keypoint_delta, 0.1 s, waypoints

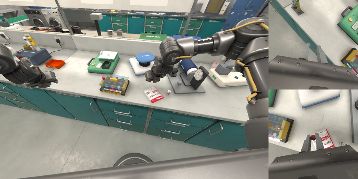R 108 439 471, -12 86 50, 97 0 24, 17. L -494 402 404, -26 80 54, 90 0 43, 26. Base. Camera 578, 0 76 65, 100 0 0

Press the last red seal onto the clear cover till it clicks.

R442500510504500501488500499 L499500501501500500501500500 B500500500
